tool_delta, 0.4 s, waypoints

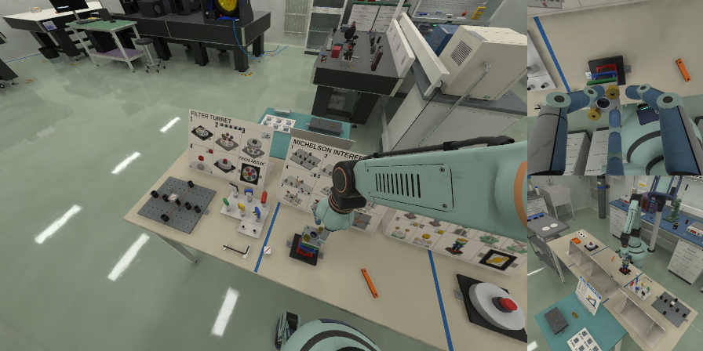R 186 522 212, 1 100 0, 52 0 -86, 35, tips 0 -25 146, 21 13 146, -24 13 147. Base. Camera 699, 0 78 63, 100 0 0

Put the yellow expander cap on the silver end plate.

R503518385500500489514t500492500i507503500m495503500 B500500500
